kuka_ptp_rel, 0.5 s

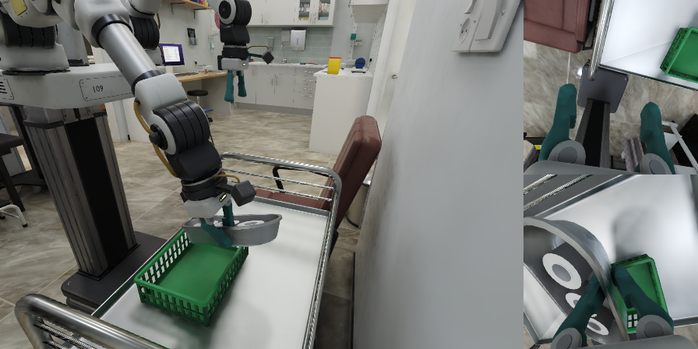R joints 19 74 4 59 10 32 -21, 621 -319 844, 30 6 -95, -8 -99 -9, 2. L joints -21 33 -3 96 2 51 17, 480 36 1018, 0 0 -100, 0 -100 0, 72. Torso joints 725. Camera 782 -628 1129, -28 85 -44, 94 33 3

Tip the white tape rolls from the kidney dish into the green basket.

R: PTP_REL {A1 -1.07, A2 -6.48, A3 -2.74, A4 9.04, A5 -8.82, A6 -7.53, A7 -12.13}
R: GRIP(0.0)
L: PTP_REL {A1 -0.01, A2 0.04, A3 0.00, A4 -0.05, A5 -0.01, A6 0.02, A7 0.02}
